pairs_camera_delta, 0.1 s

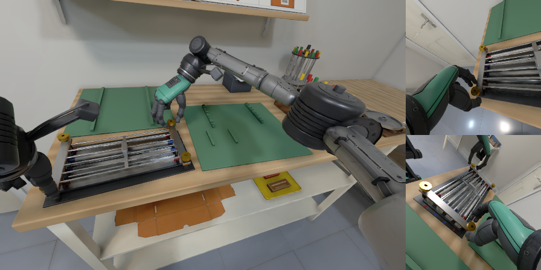R -100 -44 530, -10 77 62, -85 26 -46, 31, tips 15 24 124, 23 70 125, 6 70 125, -10 40 66, -21 39 60. L -302 97 328, -10 76 64, 82 43 -38, 35, tips 15 -22 124, 23 -72 125, 6 -72 125, -10 -40 66, -22 -39 59. Base. Head -22 25. Camera 1186, 10 -77 -63

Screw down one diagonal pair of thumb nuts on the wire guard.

R: position x=+0 y=+0 z=+0 rotation rx=+0.6 ry=-0.4 rz=-0.9 grip=-9 thumb thumb_x=+0 thumb_y=+3 thumb_z=-1 index index_x=+1 index_y=-2 index_z=+0 middle middle_x=+0 middle_y=-3 middle_z=-1 ring ring_x=+0 ring_y=+1 ring_z=-1 little little_x=+0 little_y=+1 little_z=-1 | L: position x=+0 y=+0 z=+0 rotation rx=-0.3 ry=-0.7 rz=-0.6 grip=-11 thumb thumb_x=+1 thumb_y=-5 thumb_z=-1 index index_x=+0 index_y=+2 index_z=+0 middle middle_x=+0 middle_y=+3 middle_z=+0 ring ring_x=+0 ring_y=+0 ring_z=+0 little little_x=+0 little_y=+0 little_z=+0 | base forward=+0 left=+0 turn_left=+0.0 | head pan=+0.1 tilt=-0.1
